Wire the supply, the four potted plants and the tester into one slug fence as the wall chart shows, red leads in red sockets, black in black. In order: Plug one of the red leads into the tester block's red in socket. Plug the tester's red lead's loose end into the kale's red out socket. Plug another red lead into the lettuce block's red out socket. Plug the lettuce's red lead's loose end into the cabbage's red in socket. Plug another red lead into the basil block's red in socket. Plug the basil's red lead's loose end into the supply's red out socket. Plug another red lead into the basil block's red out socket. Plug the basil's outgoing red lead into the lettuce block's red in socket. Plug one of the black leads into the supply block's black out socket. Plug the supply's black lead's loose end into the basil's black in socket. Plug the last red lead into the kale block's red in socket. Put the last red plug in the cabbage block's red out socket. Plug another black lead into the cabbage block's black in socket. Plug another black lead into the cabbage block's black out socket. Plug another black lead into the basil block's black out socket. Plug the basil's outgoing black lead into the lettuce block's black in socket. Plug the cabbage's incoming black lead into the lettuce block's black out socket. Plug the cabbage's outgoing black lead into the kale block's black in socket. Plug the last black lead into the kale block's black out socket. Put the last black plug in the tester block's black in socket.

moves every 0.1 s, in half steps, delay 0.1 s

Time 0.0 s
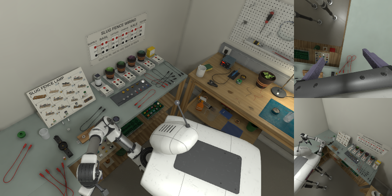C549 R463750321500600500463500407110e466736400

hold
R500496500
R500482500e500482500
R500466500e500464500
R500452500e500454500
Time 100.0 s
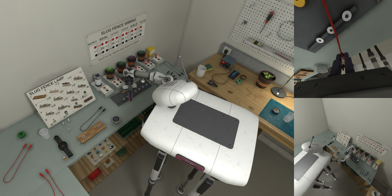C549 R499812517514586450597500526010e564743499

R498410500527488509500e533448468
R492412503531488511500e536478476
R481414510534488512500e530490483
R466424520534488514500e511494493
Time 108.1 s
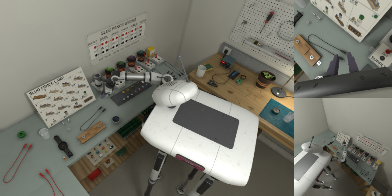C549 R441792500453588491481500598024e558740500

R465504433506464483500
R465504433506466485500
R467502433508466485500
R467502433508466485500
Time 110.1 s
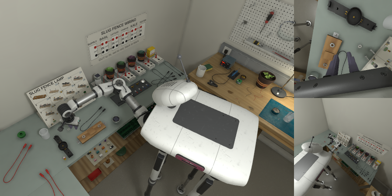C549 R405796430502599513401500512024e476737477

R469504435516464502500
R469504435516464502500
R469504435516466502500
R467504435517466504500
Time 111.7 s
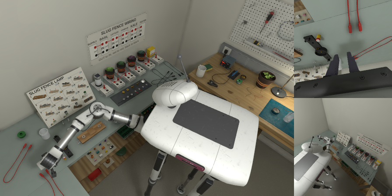C549 R377802376462584539429500430024e450740427

R487544473
hold
R498504498
hold
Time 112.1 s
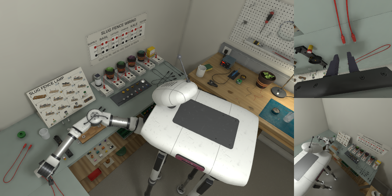C549 R374810370462584539429500430024e448746420

R500500500500498500500
hold
hold
R498508496
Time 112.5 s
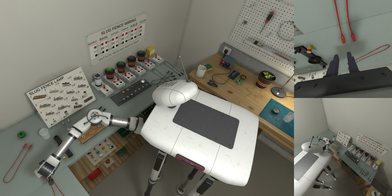C549 R374810370461584538429500429024e448746420

R497516492
R497514492
hold
hold
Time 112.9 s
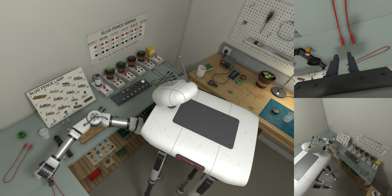C549 R373812369461584538430500429024e448747419

R500500502
hold
hold
R500526496500502500500
R499550494
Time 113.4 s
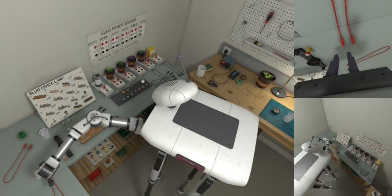C549 R373812369461584538429500429024e448747419

R499562494
R500554496
R502540498
R502526498
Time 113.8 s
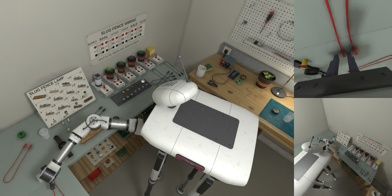C549 R373824368462584539429500430024e446753417

R500512498
hold
R500512500500500498476
hold
hold
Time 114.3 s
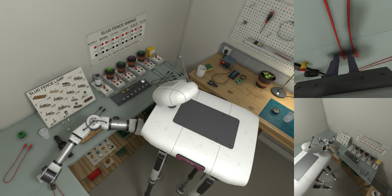C549 R373825368461583539429500430024e446754416

R500512500
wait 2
R502504500
R506492495
R511466491
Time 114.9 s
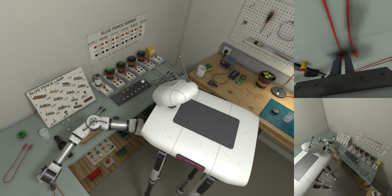C549 R373825368461583539429500430010e446754416

R516430484
R522410482498502500500
R522404480496504502500
R524404477492510503500
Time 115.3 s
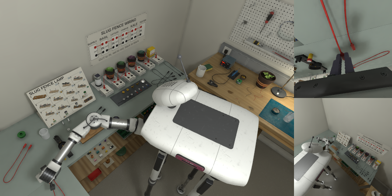C549 R377813365462584539429500430010e447747416

R523400475485518506500
R523400475477522509500
R522402478475524511500
R522402478475526511500
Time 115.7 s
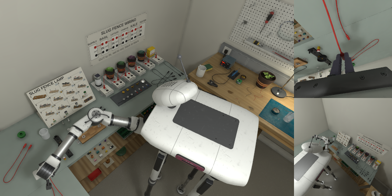C549 R381792360462586534422489439010e450737417

R522402478475526511500
R522400478475526511500
R522402478475526511500e514468500
R521402476475526511500e508484497
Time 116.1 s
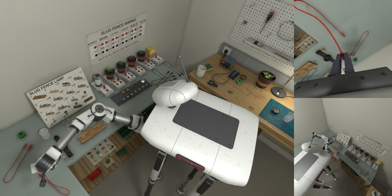C549 R386772355460588525413473458010e454728419

R521402476475526511500e508484495
R522402478475526511500
R522400478475526511500
R522402478475526511500
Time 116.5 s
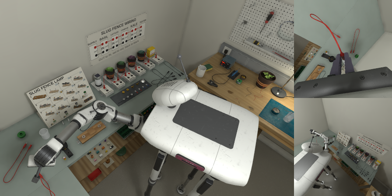C549 R391751350457589516410460481010e456723418

R524400477475526511500e514480480
R524400477475526511500e514482476
R522402480475526511500e519474476
R523402485475526511500e520474478
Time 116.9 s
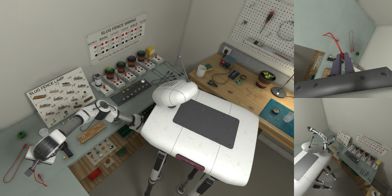C549 R396730345452587508413452507010e460717413

R528402495475524511500e514484480
R531404511475524511500e509490493
R533410531475526513500e505492511
R536424552475526513500e502494538
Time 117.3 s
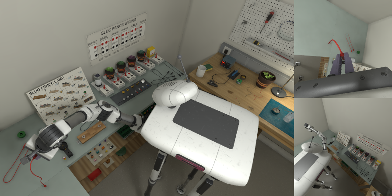C549 R402709344446584501420449531010e463713410

R538440572475526511500e503494564
R537456584475526509500e507494586
R536468593475526509500e511496597
R535480597475526511500e515500605
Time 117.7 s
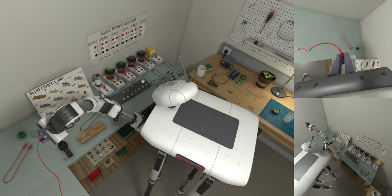C549 R410695358439579497433450555010e464711422

R533484599475526511500e522504606
R533486599475526509500
R533486599475526509500
R533488599477526509500
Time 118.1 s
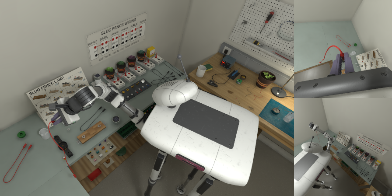C549 R417691378432573495449458575010e468712444

R533488599477526509500e544510590
R533486599475526509500e567500597
R535486601475526509500e581498596
R535486599475526511500e578506586
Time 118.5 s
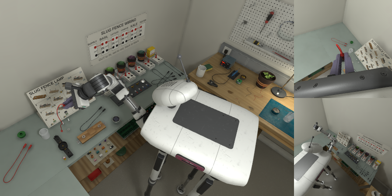C549 R424688399425566496468470590010e477715463

R533486597475526511500e577510578
R533484597475526509500e576514570
R535484599475526509500e582514566
R535486599477524511500e581518560
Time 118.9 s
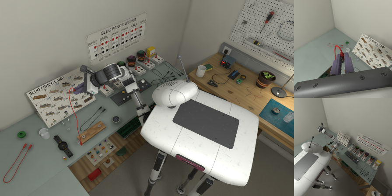C549 R432685419420560499487486598010e494716479

R535486599481520508500e572522551
R533486599487514505500e577520544
R533486597e570520537
R534486595e570518531
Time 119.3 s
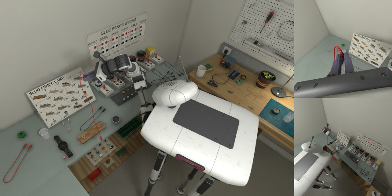C549 R439682440416555502502499600010e510721490

R532486591e567514523
R527488578
R518490554
R509494529
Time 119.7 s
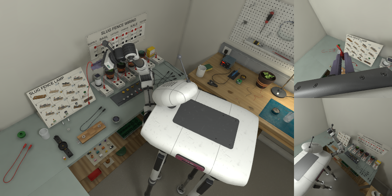C549 R447679459416554502503500600010e523724496

hold
hold
hold
hold
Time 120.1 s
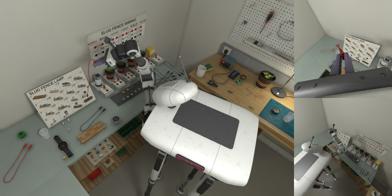C549 R448678462416554503503500600010e525725496

hold
hold
hold
hold
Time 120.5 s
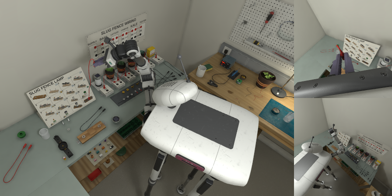C549 R448678462416554503503500600010e525725496

hold
hold
hold
hold
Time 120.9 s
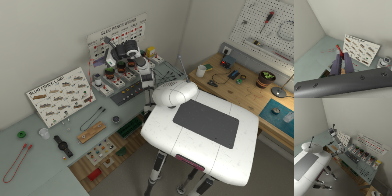C549 R448678462416554503503500600010e525725496

R511504511
R527508523500502500500e539510510
R551516543500506500500e570516515
R571520557500510500500e592522514
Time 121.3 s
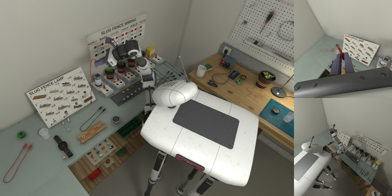C549 R450679465416554503504500600010e528726497

R580524566500510500500e606530511
R582526572500510500500e615530502
R584526573500510500500e606534497
R586526571500512500500e603534489
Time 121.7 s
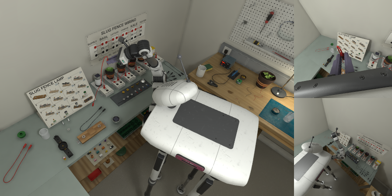C549 R466684478416554509511500599010e550732499

R586528571500512498500e595536486
R584526571500512498500e596534477
R584526571500510500500e582536477
R584526571500512500500e568538479
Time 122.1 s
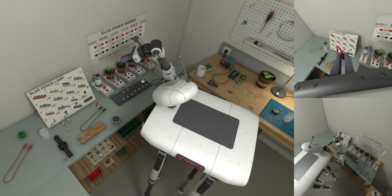C549 R484690493418554516519500598010e570739496

R584528571498512500500e569536472
R582530572500512500500e565536471
R578544566500510500500e552550478
R567564557500510500500
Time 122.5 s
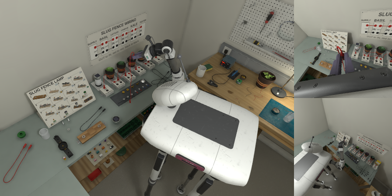C549 R502696507419554523527500596010e585747490

R541588540500512498500
R517602526500512498500
R497602532500512500500
R489598549500510500500
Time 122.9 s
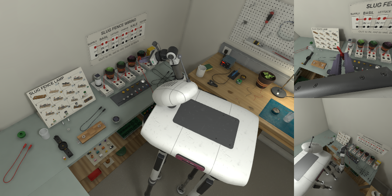C549 R512713516421554529535500594010e592764487

R483590566500510500500
R480582577500512500500
R477576581500512500500
R477572583500512500500
